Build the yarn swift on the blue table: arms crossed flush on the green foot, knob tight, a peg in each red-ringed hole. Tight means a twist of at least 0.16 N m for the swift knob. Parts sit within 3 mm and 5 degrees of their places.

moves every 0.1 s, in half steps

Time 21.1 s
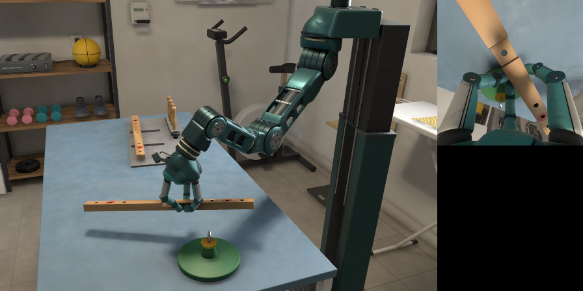C523 R481641473500600503590499543022t500488646i531518654m491505645e536610524

R564478440511482506500
R576482429511478506500
R581490423510476505500
R581494423508478506500
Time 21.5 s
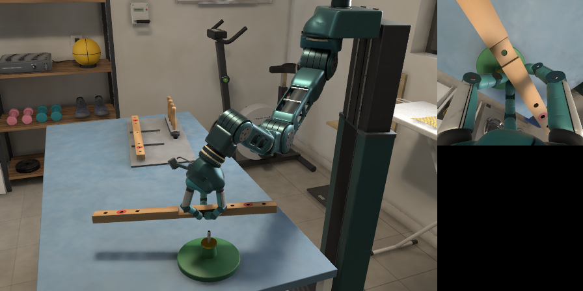C523 R496638458495599511583498556022t500488646i531518654m491505645e545605515

R579498426508478506500
R565504441508482506500
R548506458508488506500
R525510477507494507500
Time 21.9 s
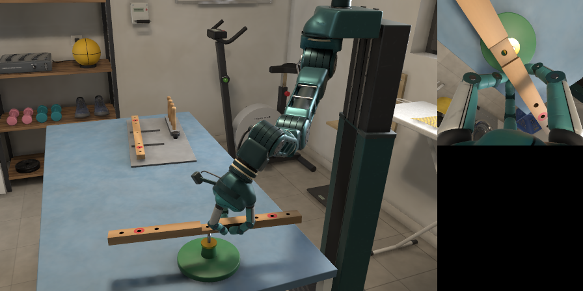C523 R510639445489598516575497566022t500488646i531518654m491505645e553599507

R510510490507496507500
R503508497505498506500
R501502499504500504500
R500500500
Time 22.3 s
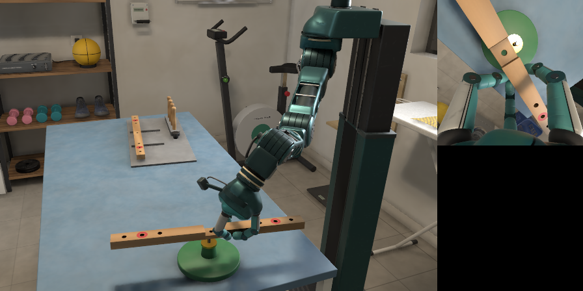C523 R511640444485597521574497567022t500488646i531518654m491505645e556597505

hold
hold
hold
R498500504
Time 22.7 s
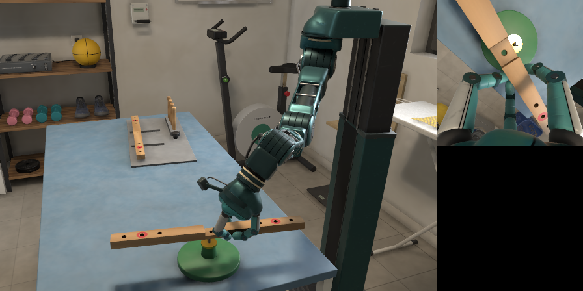C523 R511640444485597521574497567022t500488646i531518654m491505645e556596505

R498500507
R500500511
R498500513
R497500511
